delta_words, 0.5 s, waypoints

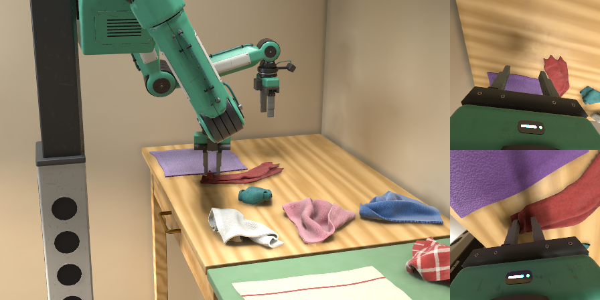R -40 673 1941, -1 100 -2, 100 1 2, 27. L 143 543 2184, 0 100 0, 27 0 -96, 64. Base. Camera 846, 0 30 95, 100 0 0

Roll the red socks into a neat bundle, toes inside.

R left 5 up 4 near 5 tipaway 0 open 33 L right 0 B500500500
